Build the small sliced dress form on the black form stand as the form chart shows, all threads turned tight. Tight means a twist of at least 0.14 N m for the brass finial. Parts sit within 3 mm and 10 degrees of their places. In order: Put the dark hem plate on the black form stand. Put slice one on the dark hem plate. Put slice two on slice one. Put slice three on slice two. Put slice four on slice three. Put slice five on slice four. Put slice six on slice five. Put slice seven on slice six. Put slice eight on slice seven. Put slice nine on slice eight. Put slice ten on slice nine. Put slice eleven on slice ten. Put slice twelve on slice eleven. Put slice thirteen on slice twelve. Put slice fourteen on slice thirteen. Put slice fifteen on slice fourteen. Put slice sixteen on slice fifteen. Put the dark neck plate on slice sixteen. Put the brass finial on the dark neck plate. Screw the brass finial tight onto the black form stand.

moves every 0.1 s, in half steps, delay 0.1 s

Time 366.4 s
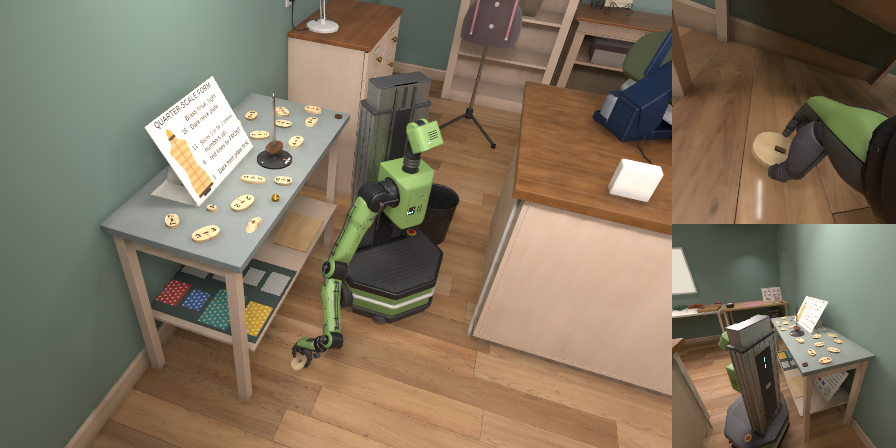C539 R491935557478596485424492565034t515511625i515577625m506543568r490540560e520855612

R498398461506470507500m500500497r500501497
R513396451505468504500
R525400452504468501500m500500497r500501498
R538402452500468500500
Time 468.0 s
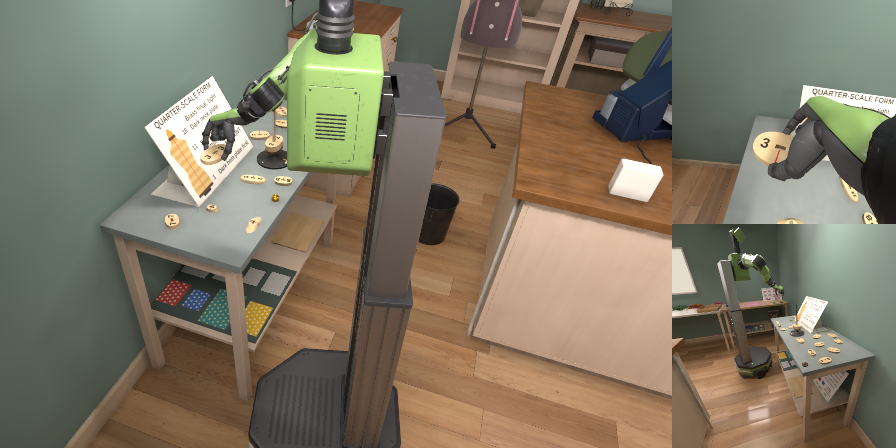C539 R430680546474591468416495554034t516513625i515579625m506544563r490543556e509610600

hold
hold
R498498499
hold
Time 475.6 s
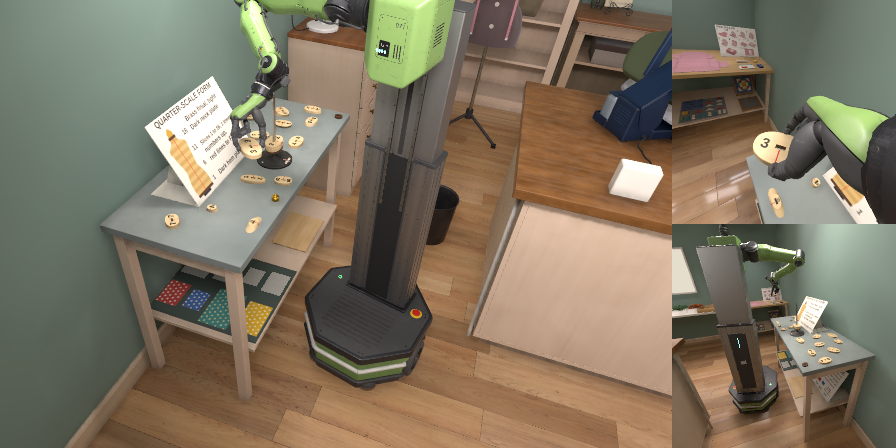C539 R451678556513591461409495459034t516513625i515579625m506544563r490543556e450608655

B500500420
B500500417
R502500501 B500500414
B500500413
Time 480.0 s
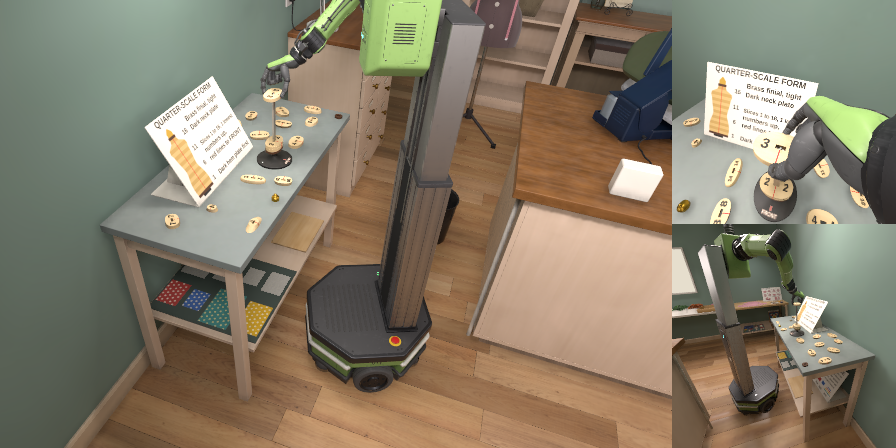C539 R458688656485588455405499531035t516513624i515579625m506545563r490543556e535610716

R502510501496500505500
R500510500499500504500
R500506500
hold
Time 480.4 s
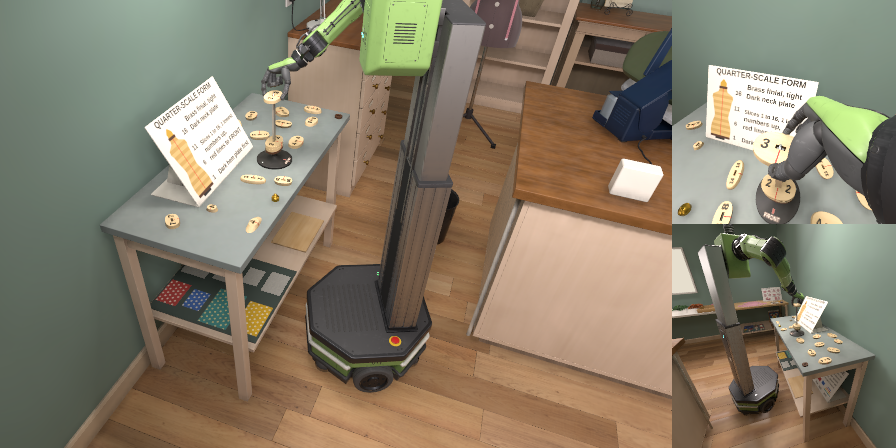C539 R459690656482587453405497531035t516513624i515579625m506545563r490543556e539615715

hold
R500502500
R500508500e503510499
R498520499e503522499
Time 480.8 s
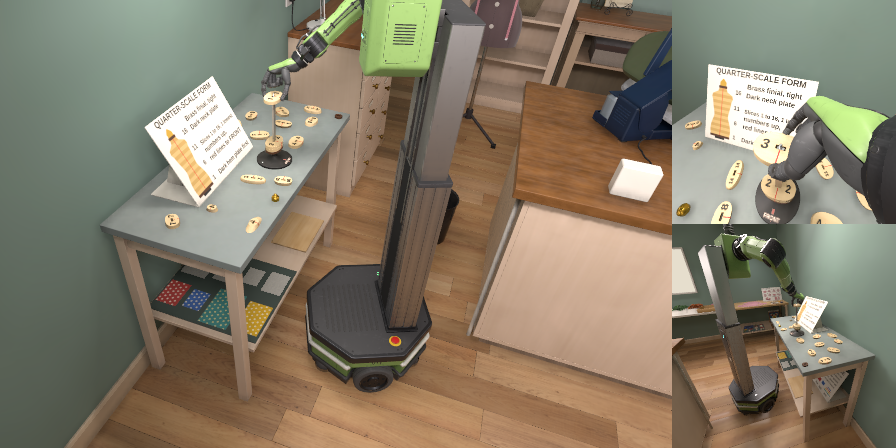C539 R459690656482587453405497531035t516513624i515579625m506545563r490543556e540616714

R498534499e500534500
R498546499e503546499
R498556499e510558497
R498560499e517564494
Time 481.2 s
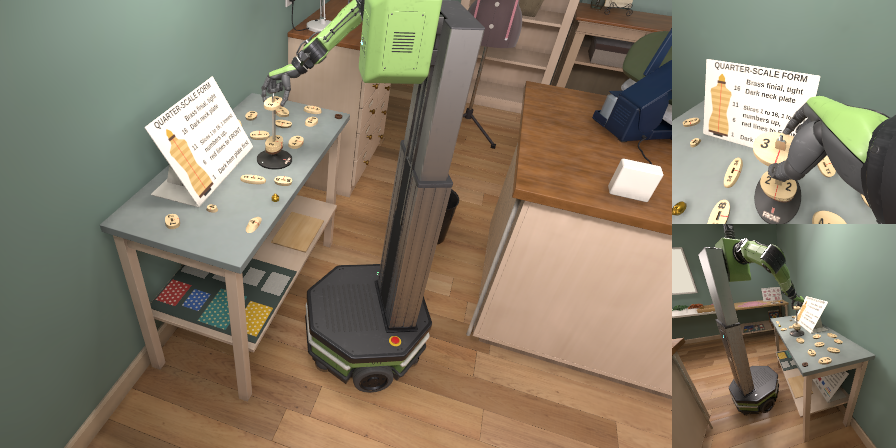C539 R459698656482586453405496531035t516513624i515579625m506545563r490543556e541625714

R498556499e512560496
R496550499501500498500e503550499
R496550499e502548501
R497550497e500546500
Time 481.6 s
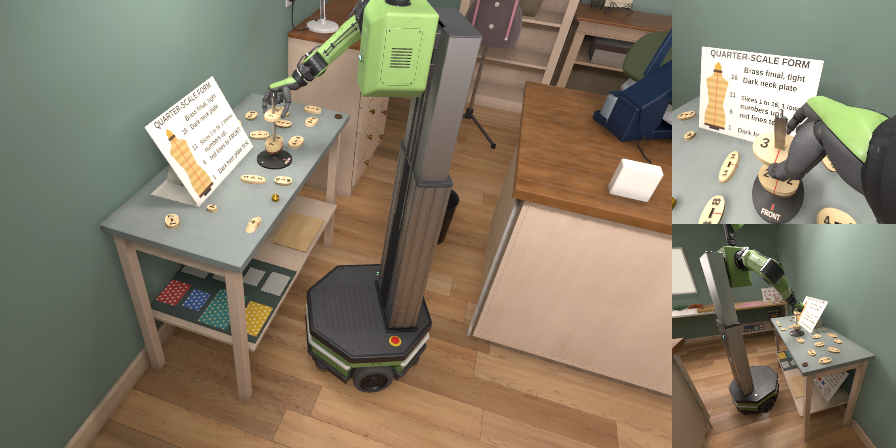C539 R459709656481586453405496531035t516513624i515579626m506545563r490543556e542637714

R497550497e503548499
R496550499e502548501
R496550499e500546500
R497550497e500546500
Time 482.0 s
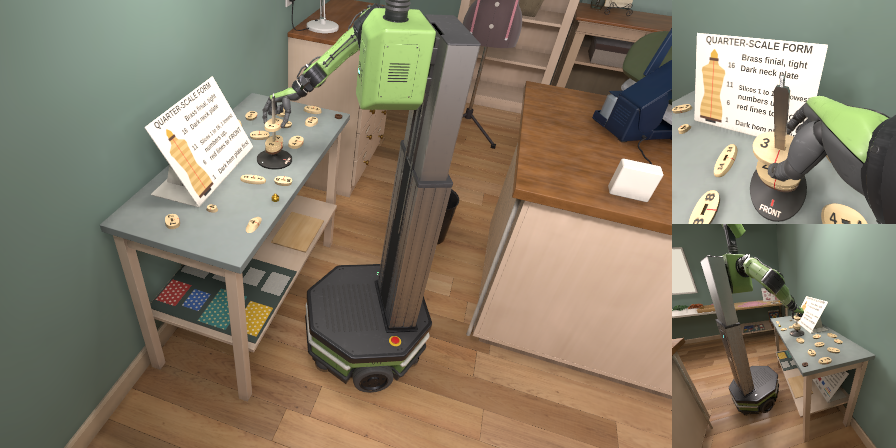C539 R459719656481586453405496531035t516513624i515579626m506545563r490543556e542647714

R497550497e500546500
R497548497e497544501
R497540497e488532504
R497528497e483520506
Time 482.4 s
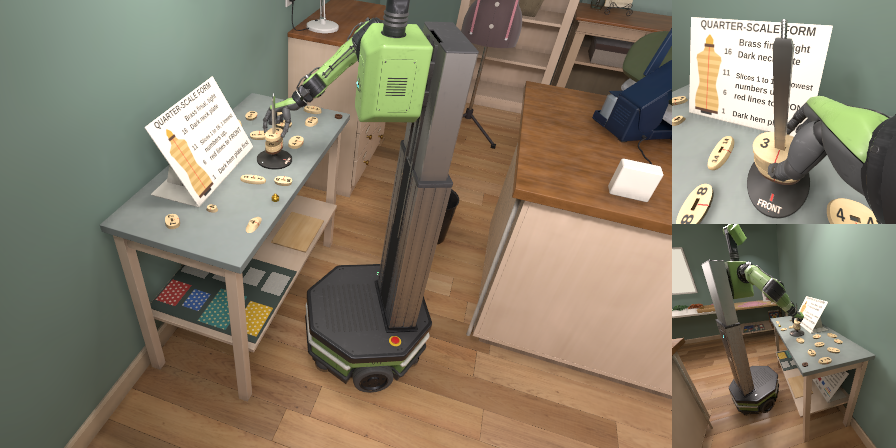C539 R459729656481586453405496531035t516513624i515579626m506545563r490543556e541656714

R498514499
hold
hold
hold
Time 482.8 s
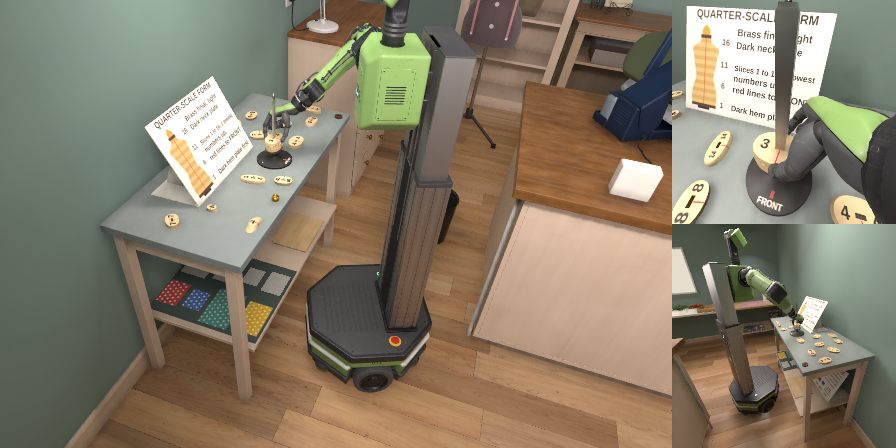C539 R458731656482586453405497531035t516512624i515579625m506545563r490543556e539657714

hold
Rt501509499i500493499
Rt500502500i500498500
R498500499t500499500i500501500
R498498499t500498500i501502500
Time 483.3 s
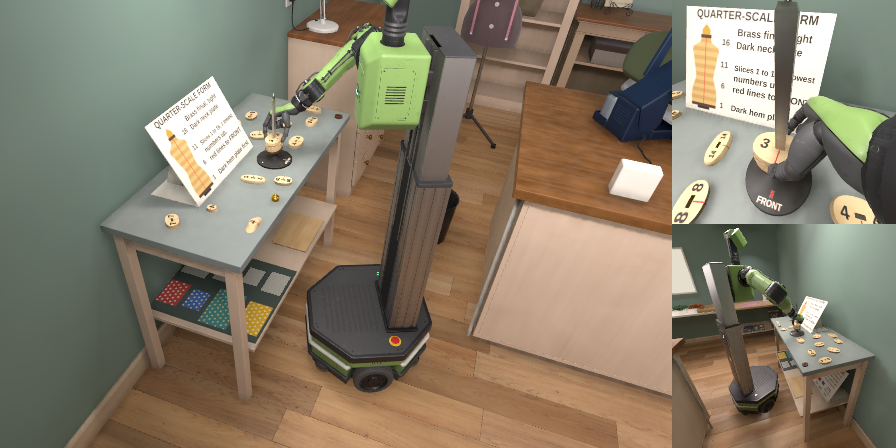C539 R458731656482586453405497531036t516511624i515580625m506545563r490543556e540657714

R499492502506502496500t500497500i500504500
R502484505512506492500t500495500i500506500m500500501r500500501
R504478506518512492500t500490500i500511500m500499505r500498505
R507472509522516493500t499493500m500498507r500499505
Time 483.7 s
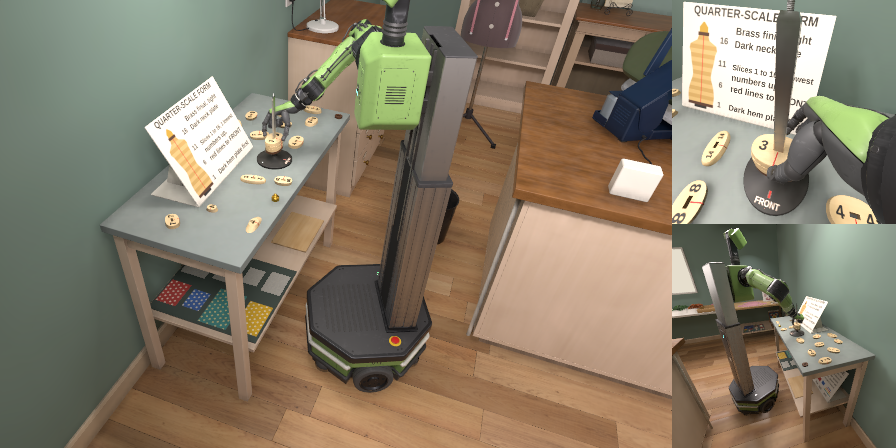C539 R459729657483589458406498533043t516507624i515585626m506545563r490543557e533650716

R508464512523518496500m500498508r500499505
R509464514522520500500m500500506r500499505
R506478517514518501500m500500504r500499504
R503494520506516500500r500499503
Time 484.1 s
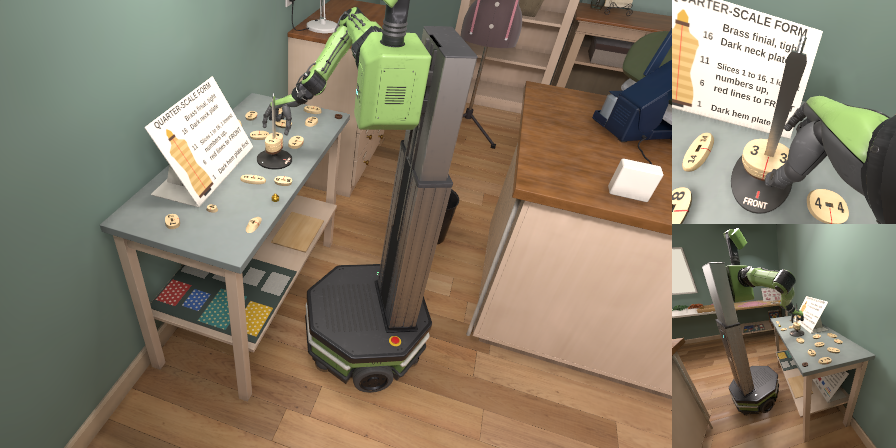C539 R460723660480595475411494545052t515501624i515592626m506543573r490540564e527644716

R501502515501510498500m500500501
Rr500500501
hold
hold
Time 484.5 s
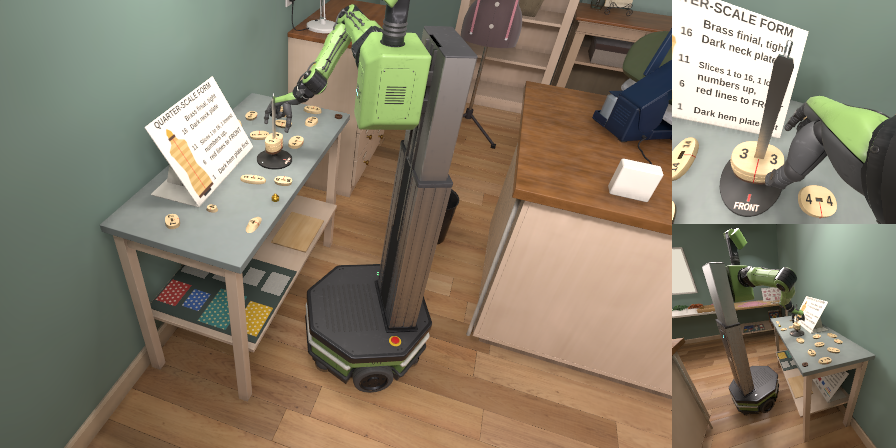C539 R460723663480595477414494550052t515501624i515592626m506543574r490540566e525642716

hold
hold
hold
hold
hold
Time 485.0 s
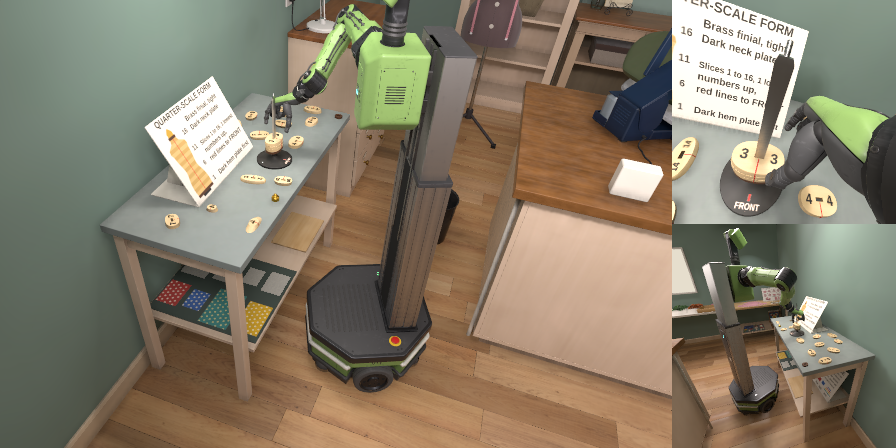C539 R460723663480595477414494550052t515501624i515592626m506544574r490540566e525642716

R500496500e504500500
R500482500e504486500
R500464500e502466501
R501452498e500454500
R501454498e504456500
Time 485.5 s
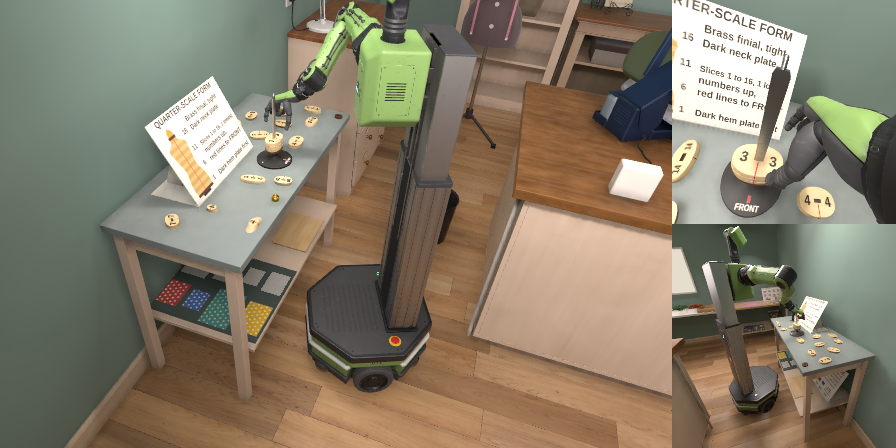C539 R460718663480595477414494550052t515501624i515592626m506544574r490540566e525636716

R500464500e504466500
R499480502e504482500
Re502494501
hold
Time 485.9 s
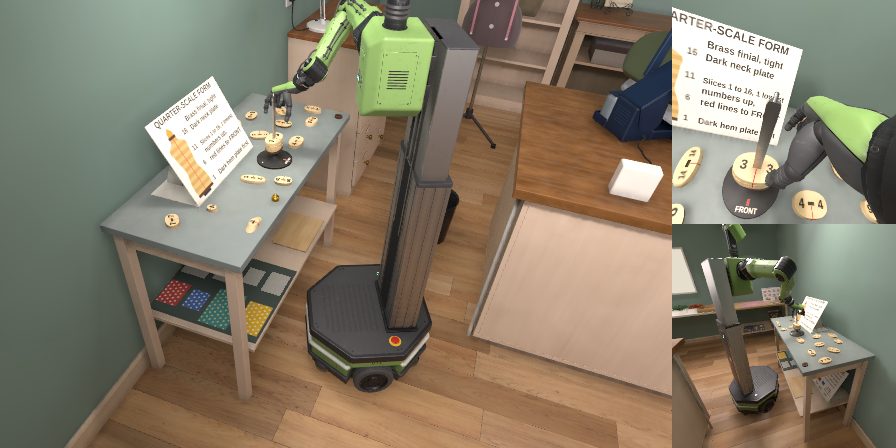C539 R460712663480595477414494550052t515501624i515592626m506544574r490540566e526631716

hold
hold
R490516513503494499500
R481534531503490497500
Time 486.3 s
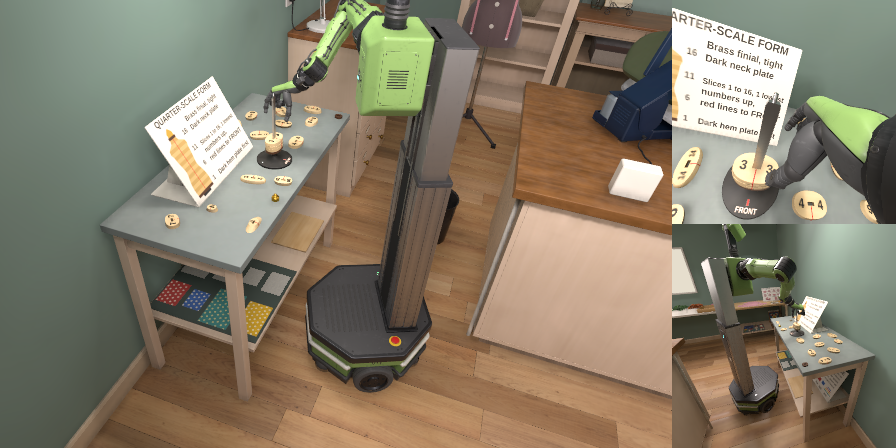C539 R459713663480595477413494549052t515501624i515592626m506544574r490540566e526631716

R475548548502486494500
R476554555500482494500
R481556559498480493500
R495554558494482493500
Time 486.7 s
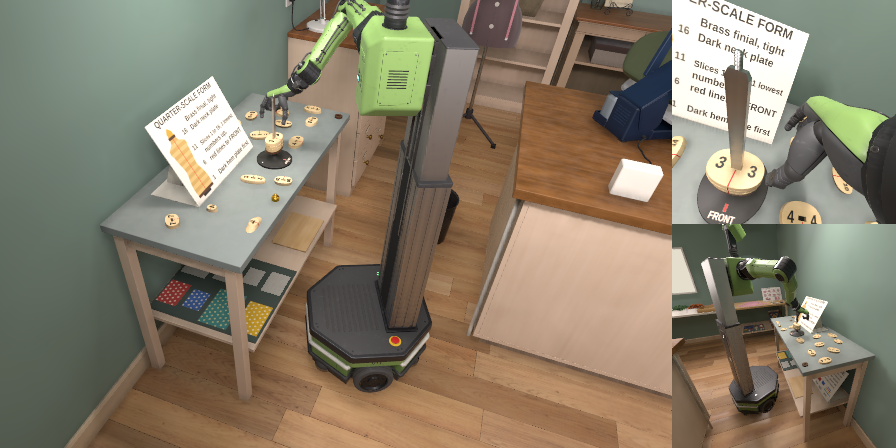C539 R455724674487596475408497538052t515501624i515592626m506544574r490540566e526631716

R505550553491484495500
R515548551487484495500
R524544548484486496500
R535540543482486495500
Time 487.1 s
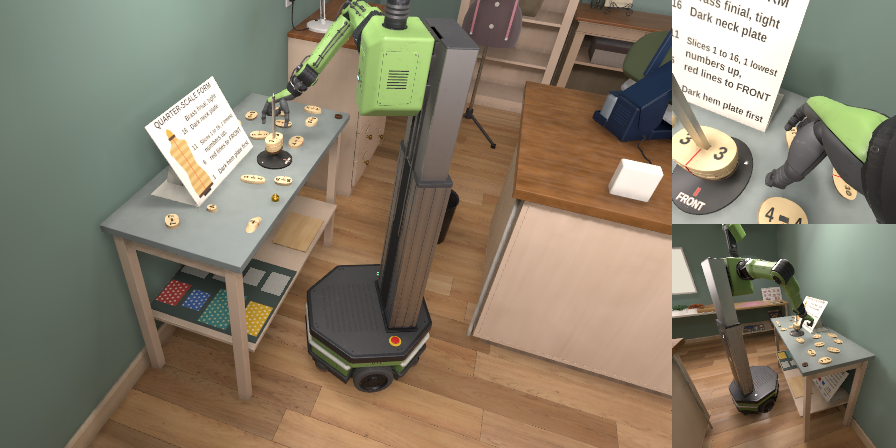C539 R458734685494594466404504527052t515501624i515592626m506544574r490540566e530635716

R543536538480488496500
R551532535477488498500
R562530528475490499500
R568524524474492501500
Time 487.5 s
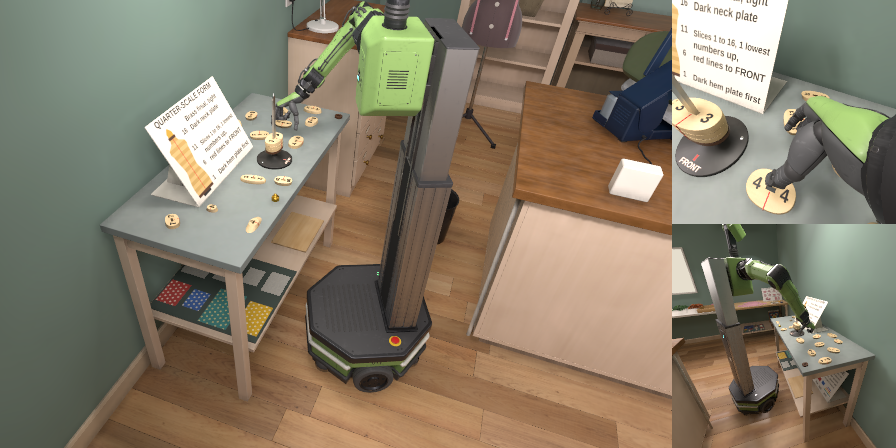C539 R468740692499587452402509518052t515501624i515592626m506544574r490540566e538640716

R561518515478494500500
R548510508483496500500
R525504501
R508502501496498500500
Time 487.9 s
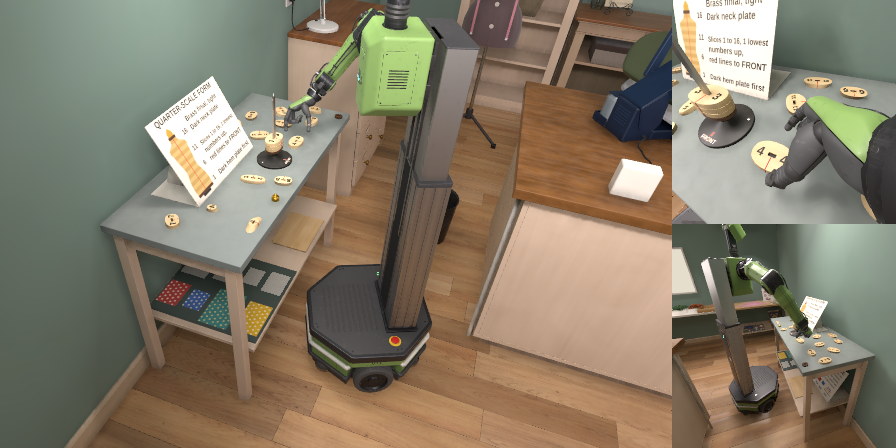C539 R479743694500581441402511514052t515501624i515592626m506544574r490540566e544644715

hold
R500500500500500500500
hold
R500504496504502501500
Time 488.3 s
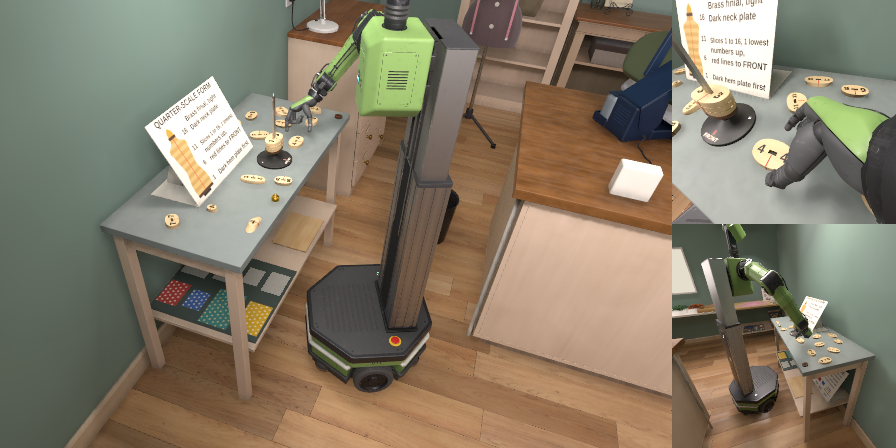C539 R479743694501580441401510513052t515501624i515592626m506544574r490540566e544644715

R498508493506504502500
R498514489509506504500
R499516487511508504500
R499520487510510506500
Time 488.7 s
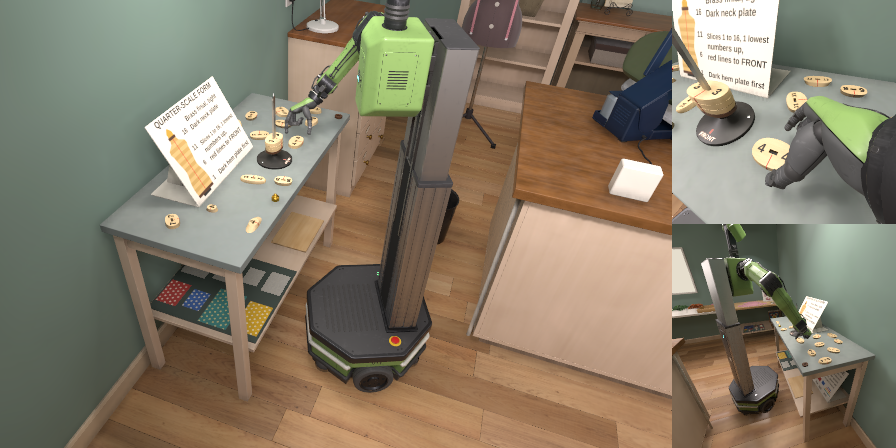C539 R478746692497584445402507517052t515501624i515592626m506544574r490540566e547647714

R499520487510510506500
R499522487510508506500
R498522484509508505500
R499518487507508505500
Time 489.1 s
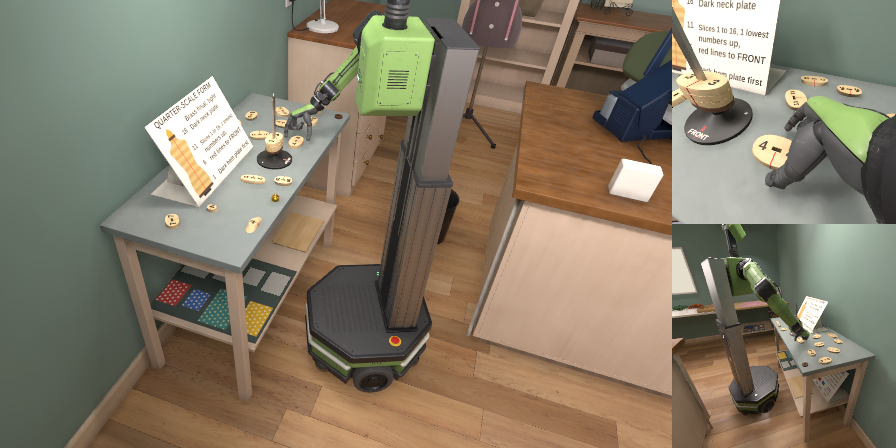C539 R478750690489587452403502524052t515501624i515592626m506544574r490540566e553653711

R498514489505506504500
hold
hold
hold
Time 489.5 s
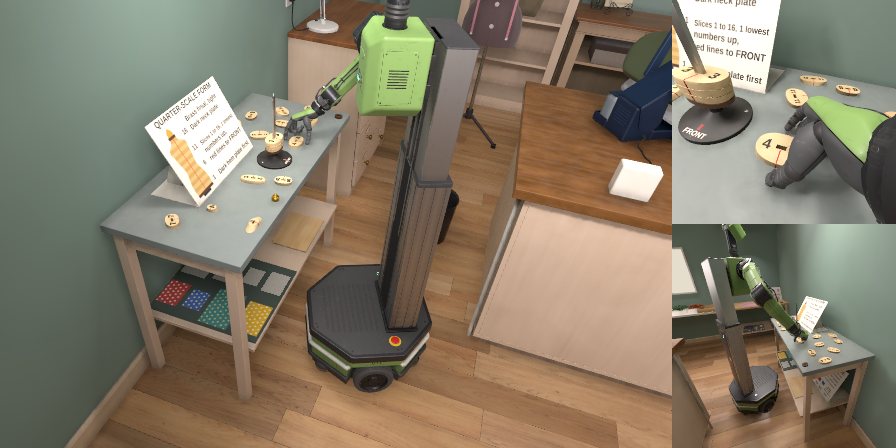C539 R477752688486588454404499527052t515501624i515592626m506544574r490540566e556657709

R500502500500500500500t500510500i500492500
Rt500513500i500488500
R500502500t500512500i500489500
Rt500511500i500489500
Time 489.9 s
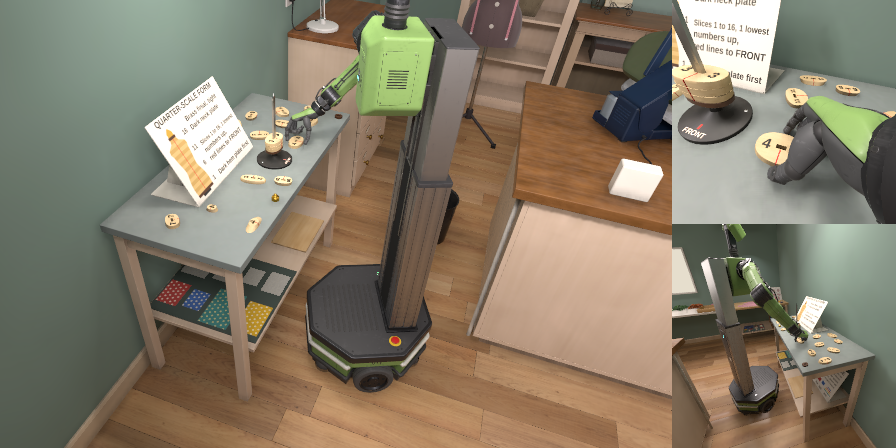C539 R477752688486588454404499527035t515512624i515582626m506544574r490540566e556657708

Rt500510500i500488500
Rt500501500i500498500
R500500500500500500500t500505499i500494499m500500498r500500498
Rt500510498i501490498m500500497r500500497
Rm500500497r500500497
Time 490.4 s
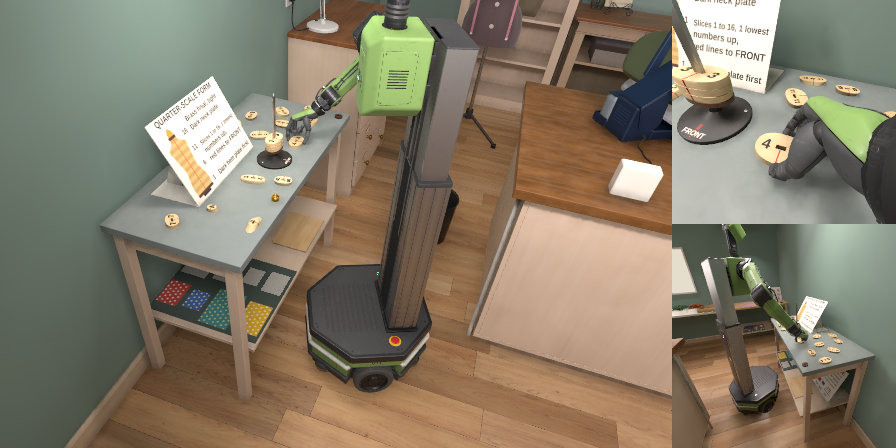C539 R477752688486588454404499527032t515514624i515579625m506544572r490540564e556657708

Rt500513499i501488499m500500497r500500497
Rt501513499m500500497r500500497
R500498500m500500497r500500497
R500486500495496496500i501487498m500500497r500500497
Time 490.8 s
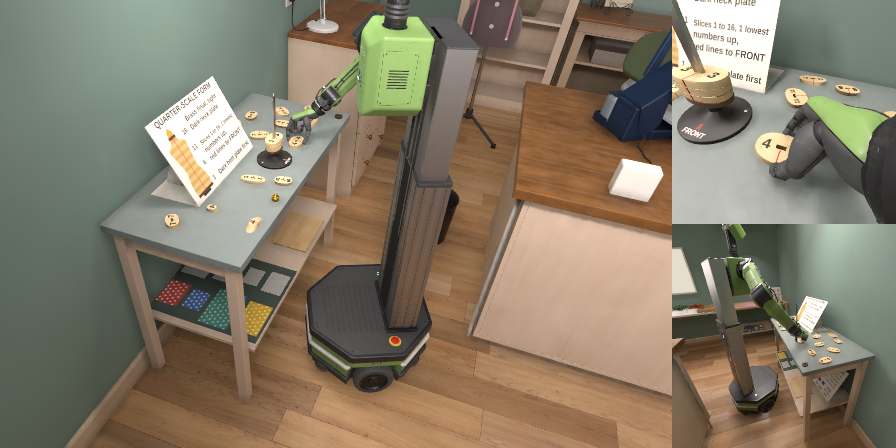C539 R477752688486588454404499527032t515514624i515579626m506544568r490540561e556657708

R496470500493490491500
R476456501494488487500m500500497r500501497
R453448499496492488500
R430448492505498493500m500500497
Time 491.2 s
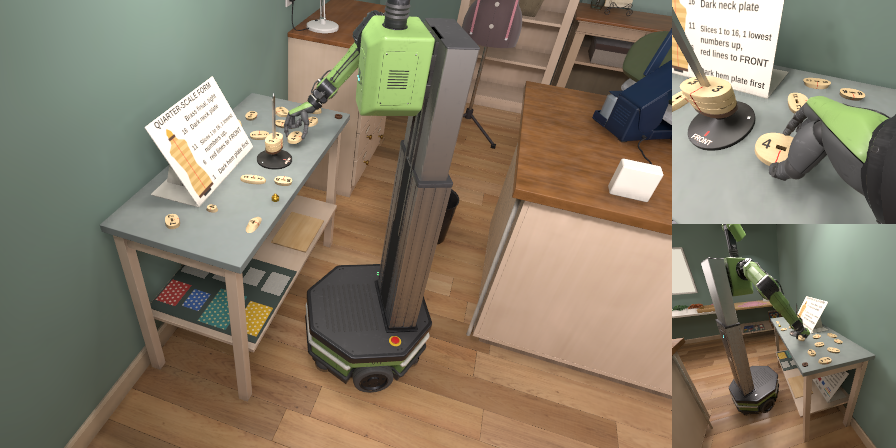C539 R473744689495586450402507521032t515514624i515578625m506544565r490541557e545646714

R417448487513506501500t500512499m500501498r500501499
R414444479517510507500
R418438474516512508500
R428432465513514510500t501513498i502489498r500501499
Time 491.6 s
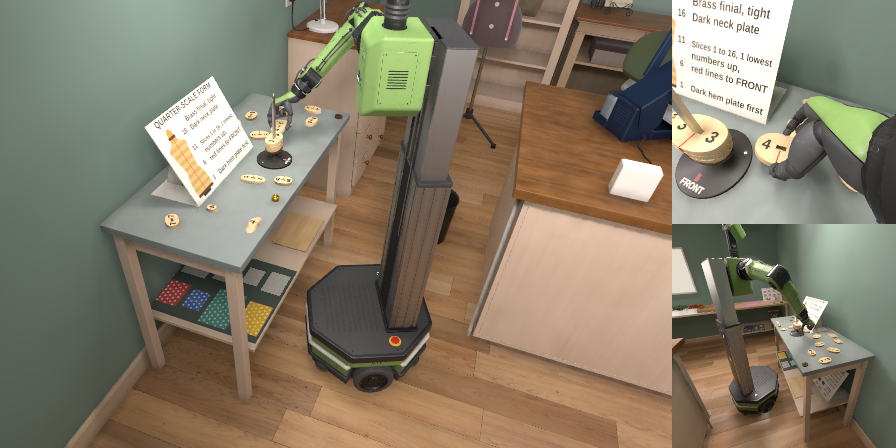C539 R456733685491591459404502527033t515514624i515578625m506545563r490542556e533637716

R436428456513514511500
R447426447508512512500
R462428442506510511500
R477440448503508510500
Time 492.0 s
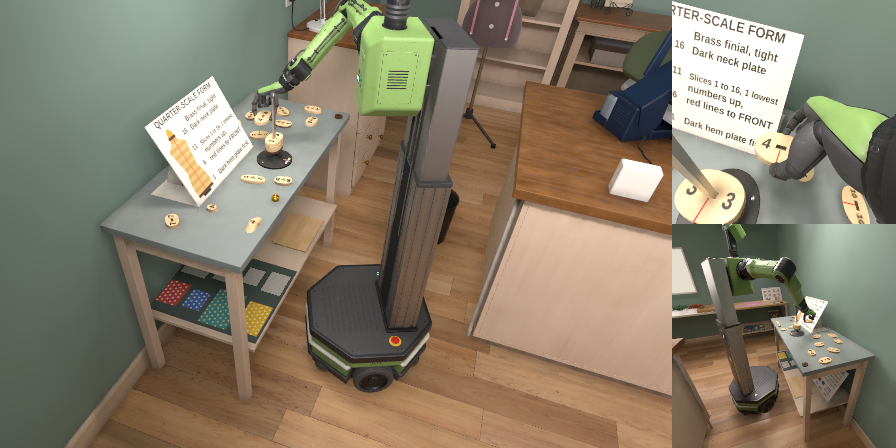C539 R444718675481592467407493535032t515514624i516579625m506545563r490543555e524630716

R490456460500506506500
R496476477
hold
hold
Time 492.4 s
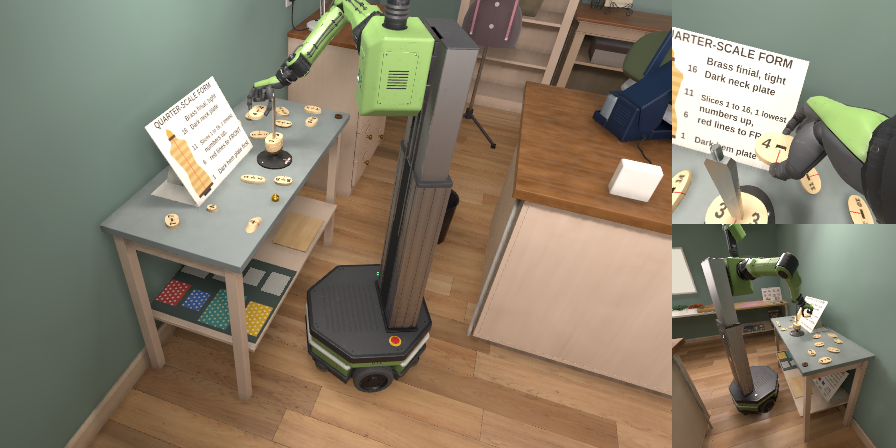C539 R443712670477592468408490537032t515514624i516579625m506545563r490543555e522627716

R500500500
hold
R500492500e500492500
R500478500e502480501
R500462500e502464501
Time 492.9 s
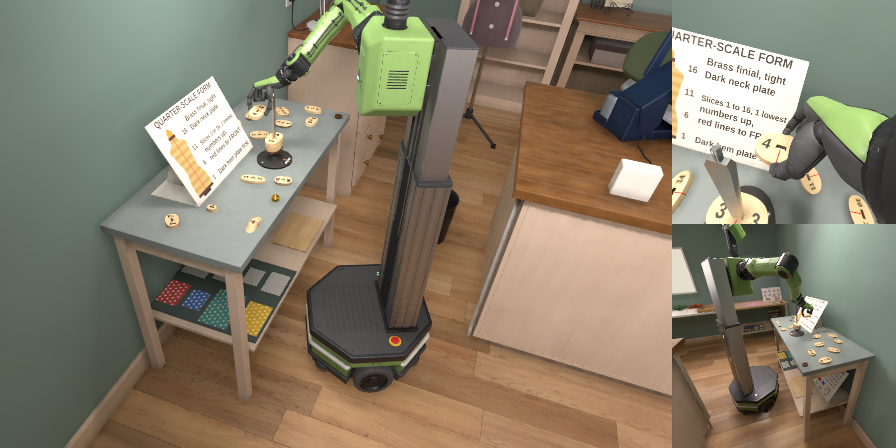C539 R443711670477592467408491537032t515514624i516579625m506545563r490543555e522625716

R503450499e498452499
R503440499e492444499
R502442501e494446500
R501446503e498452499
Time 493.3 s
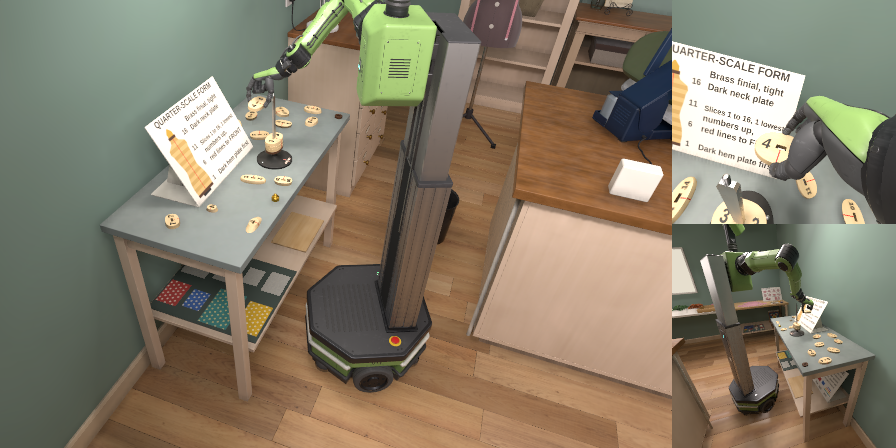C539 R442700669477592468408490538032t515514624i516579625m506545563r490543555e521614715

R503450503e500454500
R505448504e500454500
R506448502e500454500
R504448501e500454500
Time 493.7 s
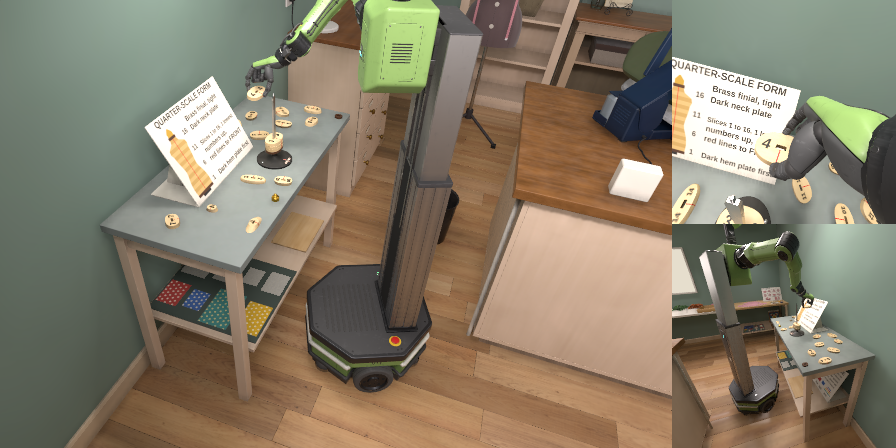C539 R442691670477592468408490538032t515514624i516579625m506545563r490543555e521604715

R504454501e504458501
R503466503e510470502
hold
hold
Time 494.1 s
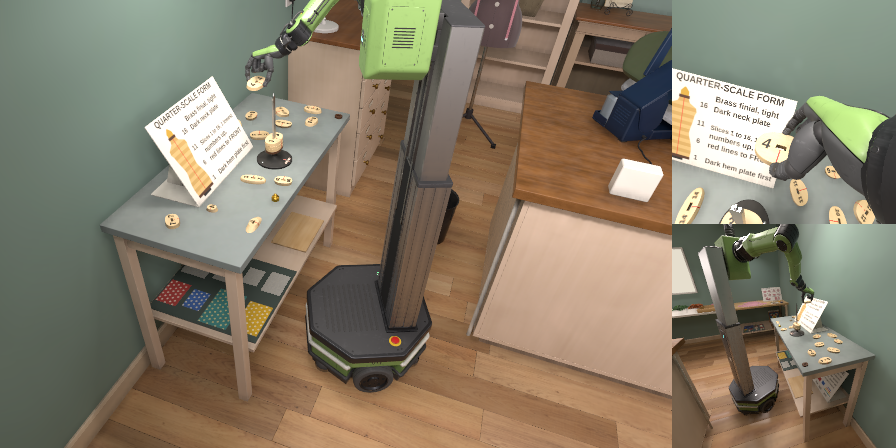C539 R443682670477592467408490537032t515514624i516579625m506545563r490543555e522598716

hold
hold
hold
R505488481
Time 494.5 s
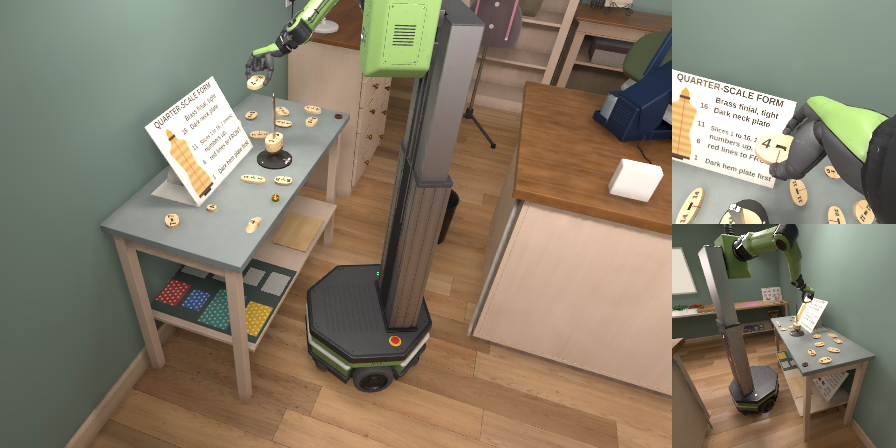C539 R443683670477592467408491537032t515514624i516579625m506545563r490543555e522598716

R510478463499498502500
R521472446t502512499i500488499
R534472440500496500500
R551486445500498496500
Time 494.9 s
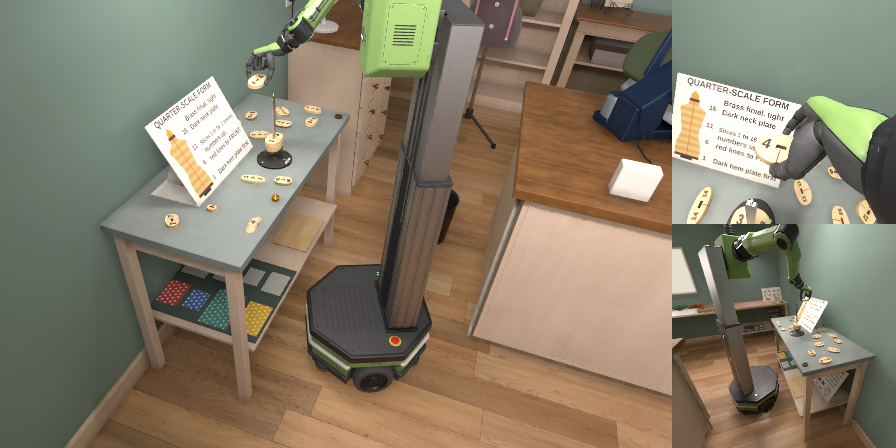C539 R446678662477591467407490536032t515514624i515579625m506545563r490543555e521597715

R560504457498502493500
R554518478499504491500
R539522494498502493500
R519516501498502495500
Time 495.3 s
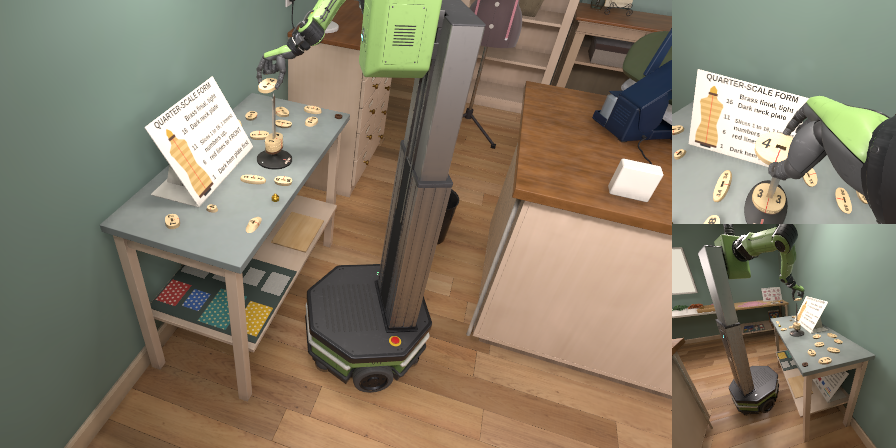C539 R457679655481592467407494537032t516514624i515579625m506545563r490543555e525601716

hold
R501500498501500498500
R499500497
Rt500512499
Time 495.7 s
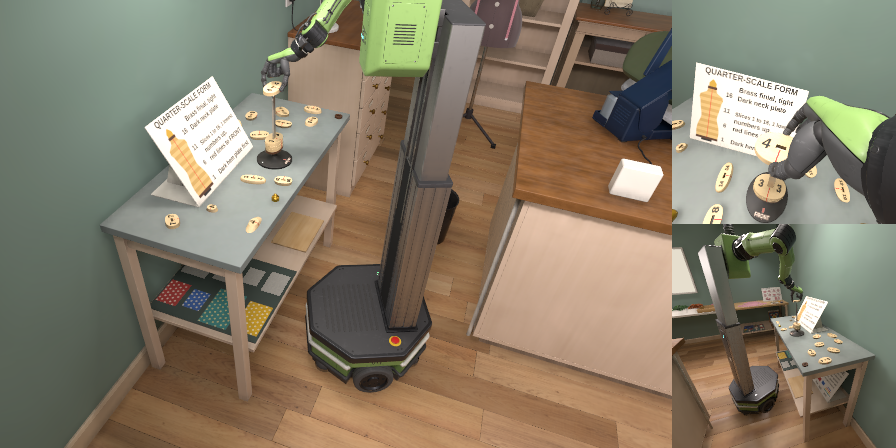C539 R459681655482592466407496538032t516514624i515579625m506545563r490543555e525601716

hold
R498504499503494499500
R496508499505488498500
R496512500503486499500
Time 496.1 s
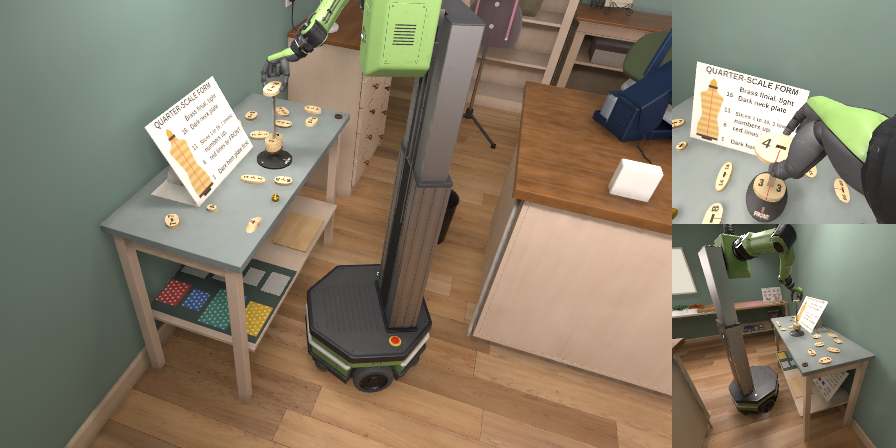C539 R458681655484593467406496535032t516514625i515579625m506545563r490543555e523599716

R497512501498492499500
R501512503494496498500t499513498
R502510501494498498500
R500508500494498500500
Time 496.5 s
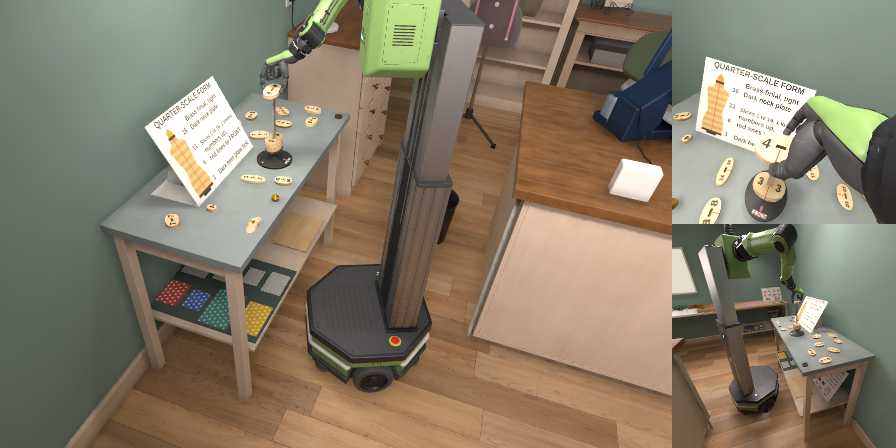C539 R458684655487593464405498530032t515515624i515579625m506545563r490543555e524600716

R500508500
R499508502496498500500
R499510502494498500500
R499510502493498502500
